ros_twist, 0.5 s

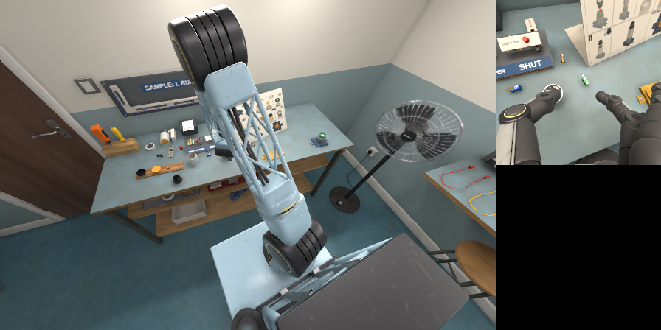R 687 -54 101, 58 -32 -75, -46 -89 2, 65, tips 0 -45 176, 30 124 157, 0 43 178, -30 122 159. Base. Camera 8 170 857, 55 -27 -79, -43 -90 0

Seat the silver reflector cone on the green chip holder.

twist: {linear: {x: 0.019, y: 0.110, z: -0.046}, angular: {x: -0.08, y: -0.25, z: 0.03}}
gripper: {position: 0.065}
thumb: {thumb_x: 0.000, thumb_y: 0.000, thumb_z: 0.000}
index: {index_x: 0.000, index_y: 0.000, index_z: 0.000}
middle: {middle_x: 0.000, middle_y: 0.000, middle_z: 0.000}
ring: {ring_x: 0.000, ring_y: 0.000, ring_z: 0.000}
cmd_vel: {linear: {x: 0.000, y: 0.000}, angular: {z: 0.000}}
